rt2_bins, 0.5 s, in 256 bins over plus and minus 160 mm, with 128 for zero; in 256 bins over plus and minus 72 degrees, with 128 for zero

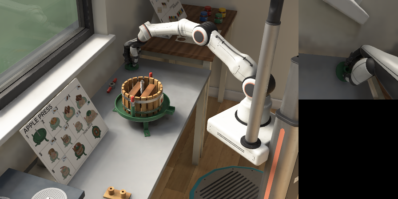R 910 122 36, 0 0 -100, 100 0 0, 24, tips 22 45 175, 34 90 177, 9 90 177, -14 58 82, -31 58 74. Base. Camera -811 1271 1148, 67 -50 -56, -60 -80 0

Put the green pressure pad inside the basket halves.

0 127 128 137 128 128 128 239 128 129 128 128 127 128 128 127 128 128 130 127 128 128 128 128 128 128
